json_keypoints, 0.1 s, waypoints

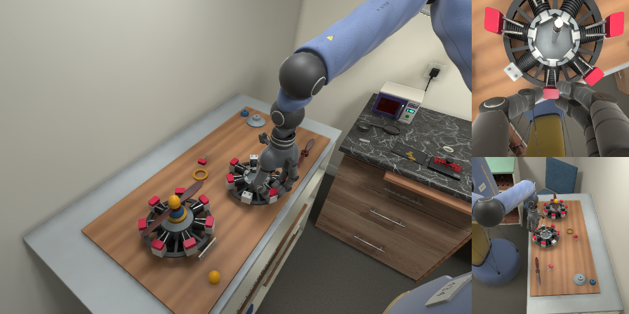R 543 -167 94, 0 0 -100, -24 -97 0, 20, tips 0 -23 176, 15 19 177, -15 19 177. Base. Camera 249 267 672, 54 -51 -66, -66 -75 4
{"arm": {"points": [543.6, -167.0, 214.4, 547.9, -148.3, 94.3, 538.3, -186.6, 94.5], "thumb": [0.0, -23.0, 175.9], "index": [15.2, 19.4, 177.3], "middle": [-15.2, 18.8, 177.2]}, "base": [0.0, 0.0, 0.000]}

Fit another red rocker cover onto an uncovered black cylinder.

{"arm": {"points": [544.4, -167.0, 215.1, 546.9, -155.0, 95.1, 540.9, -180.1, 95.2], "thumb": [0.0, -24.0, 175.9], "index": [15.2, 18.4, 177.3], "middle": [-15.2, 17.8, 177.2]}, "base": [0.1, 0.1, 0.001]}
